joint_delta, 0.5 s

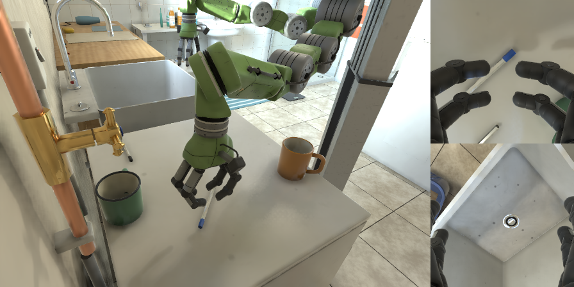R joints -26 59 35 14 127 139 63, 632 72 982, 0 0 -100, 0 100 0, 126, tips 18 -74 147, 18 74 147, -18 74 147, -18 -74 147. L joints 67 57 15 36 131 127 -64, 326 795 915, -1 13 -99, 66 75 9, 23, tips 18 20 131, 18 -19 131, -18 -19 131, -18 19 131. Torso joints 625. Camera 228 1138 1291, 20 -80 -56, -96 -27 5

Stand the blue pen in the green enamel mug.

L513477530481577457167501t500500500i500500500m500500500r500500500
